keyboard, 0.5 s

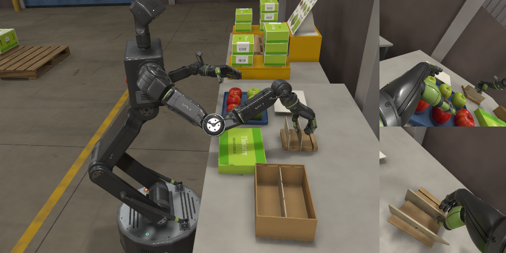R 427 762 1253, -1 100 1, 100 1 -5, 19, tips 15 30 125, 21 64 125, 4 64 125, -13 66 121, -28 67 110. L 173 699 1703, 41 22 -88, -91 18 -38, 96, tips 15 12 123, 21 -106 124, 4 -106 125, -13 -107 122, -28 -104 102. Base. Camera 1693, -3 50 87, 100 5 0

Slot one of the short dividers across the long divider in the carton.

R> f12 x17 thumb 0 7 0 index 0 -8 0 middle 0 -7 0 ring 0 -6 0 little 0 -9 0
